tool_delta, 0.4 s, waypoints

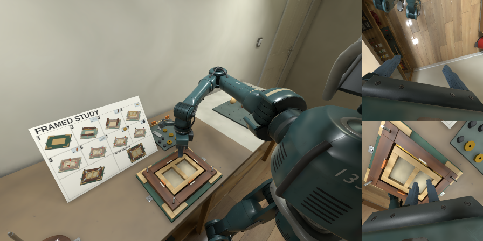R 30 519 502, 0 100 0, 0 0 100, 21. L 141 375 -98, 0 100 0, 21 0 -98, 110. Base. Camera 1432, 4 57 82, 100 -6 0

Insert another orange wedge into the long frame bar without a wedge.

R547591500499500579503 L500500500 B500500500
